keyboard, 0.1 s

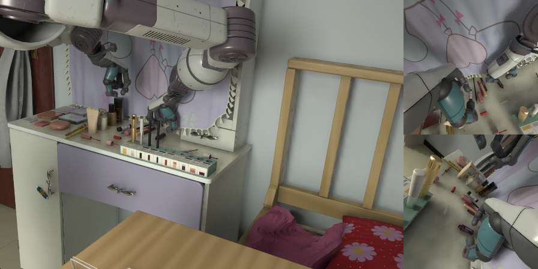R -107 510 1489, 17 97 16, -79 4 61, 20, tips 24 30 134, 25 86 135, 9 54 93. L -277 383 1465, 11 99 -5, -38 -1 -92, 14, tips 24 -34 133, 26 -83 136, 9 -54 93. Base. Camera 551, 3 33 94, 100 -8 0

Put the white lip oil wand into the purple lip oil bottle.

R> a1 f1 w5 i2 q2 x5
